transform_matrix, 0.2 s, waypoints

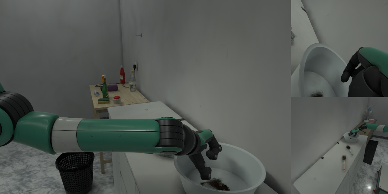R 822 -85 84, 48 -6 -87, 68 65 33, 23, tips 24 28 134, 25 88 135, 9 54 91. Camera 466 -586 477, 27 92 -28, 96 -29 -3
matrix: -0.551 0.680 0.483 0.822 0.756 0.652 -0.055 -0.085 -0.353 0.334 -0.874 0.084; gripper: 0.023; thumb: 0.024 0.028 0.134; index: 0.025 0.088 0.135; middle: 0.009 0.054 0.091

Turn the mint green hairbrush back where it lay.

gripper: 0.026; thumb: 0.024 0.026 0.133; index: 0.025 0.091 0.135; middle: 0.008 0.054 0.093
